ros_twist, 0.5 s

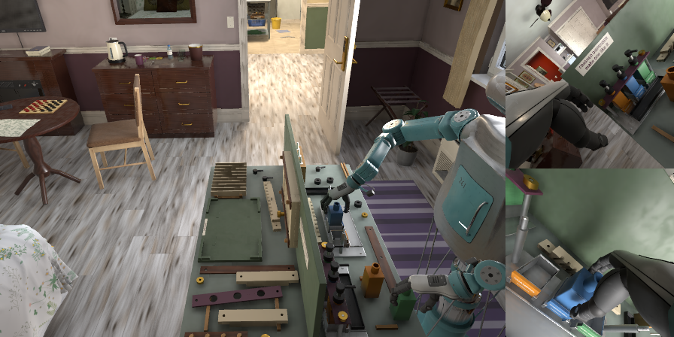R 481 -240 97, 1 -2 -100, 100 -1 1, 70, tips 15 4 125, 21 89 126, 4 89 125. L 411 326 238, 20 -5 -98, -95 25 -21, 60, tips 15 -9 125, 21 -84 125, 4 -85 125. Base. Camera 818 914 1050, 1 -84 -54, -100 0 -2

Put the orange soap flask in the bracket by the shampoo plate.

right_twist: {linear: {x: -0.020, y: 0.090, z: 0.112}, angular: {x: 0.00, y: 0.01, z: 0.00}}
right_gripper: {position: 0.070}
right_thumb: {thumb_x: 0.000, thumb_y: 0.000, thumb_z: 0.000}
right_index: {index_x: 0.000, index_y: 0.000, index_z: 0.000}
right_middle: {middle_x: 0.000, middle_y: 0.000, middle_z: 0.000}
left_twist: {linear: {x: 0.000, y: 0.000, z: 0.000}, angular: {x: 0.00, y: 0.00, z: 0.00}}
left_gripper: {position: 0.060}
left_thumb: {thumb_x: 0.000, thumb_y: 0.000, thumb_z: 0.000}
left_index: {index_x: 0.000, index_y: 0.000, index_z: 0.000}
left_middle: {middle_x: 0.000, middle_y: 0.000, middle_z: 0.000}
cmd_vel: {linear: {x: 0.000, y: 0.000}, angular: {z: 0.000}}
